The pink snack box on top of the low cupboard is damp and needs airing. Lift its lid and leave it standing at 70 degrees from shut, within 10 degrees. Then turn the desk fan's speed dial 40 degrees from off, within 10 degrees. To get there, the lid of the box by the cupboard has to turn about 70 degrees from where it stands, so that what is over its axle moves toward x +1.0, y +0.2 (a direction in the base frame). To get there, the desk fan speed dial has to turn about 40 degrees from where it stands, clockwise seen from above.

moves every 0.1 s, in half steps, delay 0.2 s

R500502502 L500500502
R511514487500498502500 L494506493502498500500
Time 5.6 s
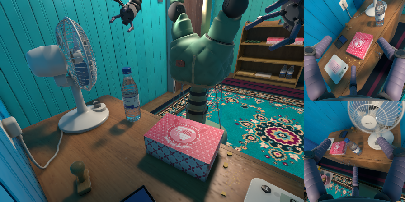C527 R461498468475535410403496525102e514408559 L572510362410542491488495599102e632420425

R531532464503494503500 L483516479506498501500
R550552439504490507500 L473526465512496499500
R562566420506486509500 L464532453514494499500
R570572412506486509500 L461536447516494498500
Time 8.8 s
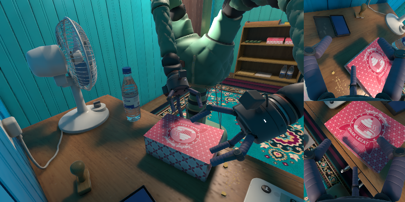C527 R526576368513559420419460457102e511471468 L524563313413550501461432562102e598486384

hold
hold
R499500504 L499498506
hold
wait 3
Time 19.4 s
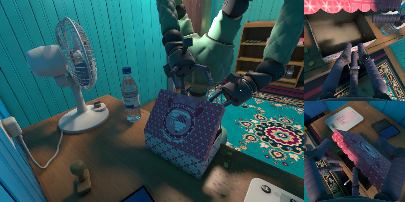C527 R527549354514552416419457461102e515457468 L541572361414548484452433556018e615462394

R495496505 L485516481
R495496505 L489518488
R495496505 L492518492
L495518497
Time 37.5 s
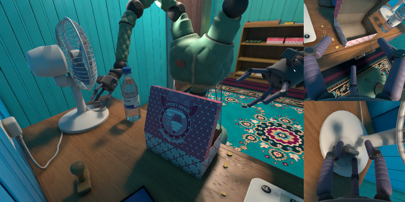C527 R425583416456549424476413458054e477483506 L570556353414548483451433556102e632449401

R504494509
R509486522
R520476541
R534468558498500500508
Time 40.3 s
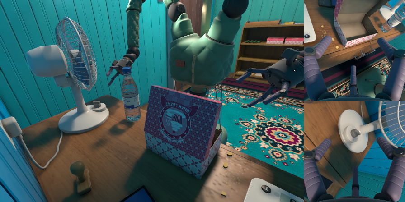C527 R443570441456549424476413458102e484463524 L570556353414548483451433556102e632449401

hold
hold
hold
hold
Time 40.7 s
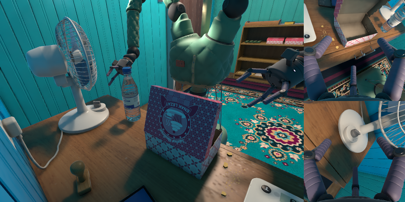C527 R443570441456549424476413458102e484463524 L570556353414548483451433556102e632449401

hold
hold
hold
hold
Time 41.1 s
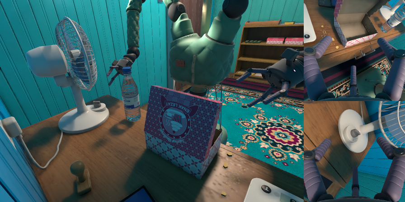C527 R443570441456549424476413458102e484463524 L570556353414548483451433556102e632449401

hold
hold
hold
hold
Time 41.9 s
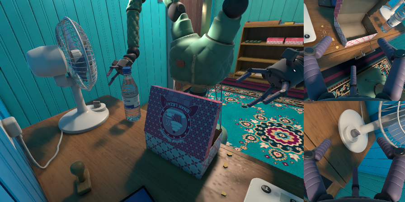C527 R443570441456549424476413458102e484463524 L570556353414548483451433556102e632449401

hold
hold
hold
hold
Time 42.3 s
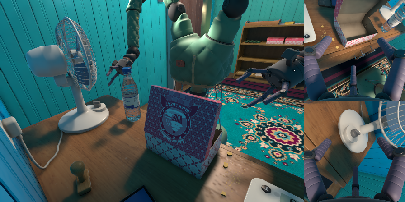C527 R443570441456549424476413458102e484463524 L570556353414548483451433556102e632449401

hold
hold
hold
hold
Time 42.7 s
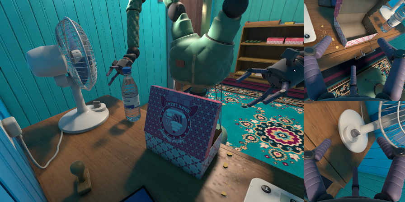C527 R443570441456549424476413458102e484463524 L570556353414548483451433556102e632449401

hold
hold
hold
hold
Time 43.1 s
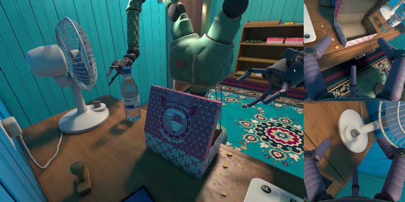C527 R443570441456549424476413458102e484463524 L570556353414548483451433556102e632449401

hold
hold
hold
hold
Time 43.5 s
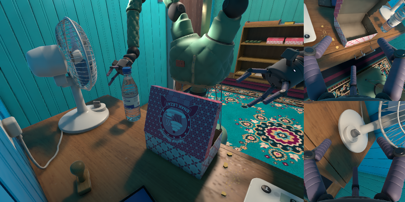C527 R443570441456549424476413458102e484463524 L570556353414548483451433556102e632449401

hold
hold
hold
hold
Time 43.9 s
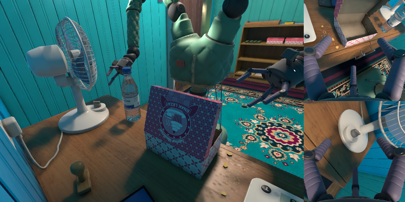C527 R443570441456549424476413458102e484463524 L570556353414548483451433556102e632449401

hold
hold
hold
hold
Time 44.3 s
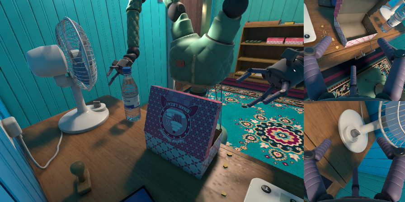C527 R443570441456549424476413458102e484463524 L570556353414548483451433556102e632449401

done
